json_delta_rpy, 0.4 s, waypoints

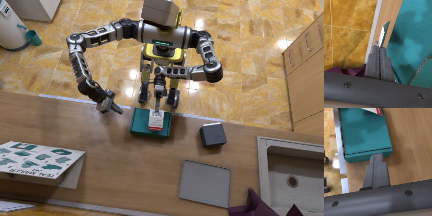R 543 -148 180, 18 67 -72, 97 0 24, 0. L 486 33 146, 96 6 -26, -26 -2 -97, 0. Base. Camera 866 66 1120, -37 -1 -93, -15 99 5

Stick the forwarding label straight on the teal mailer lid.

{"right": {"position": {"x": 0.0, "y": -0.2, "z": 0.2}, "rotation": {"roll": 0.1, "pitch": 0.0, "yaw": 0.0}}, "left": {"position": {"x": 12.1, "y": -42.5, "z": -17.2}, "rotation": {"roll": 0.6, "pitch": -2.8, "yaw": -2.4}}, "base": {"forward": 0.1, "left": -0.1, "turn_left": 0.0}}
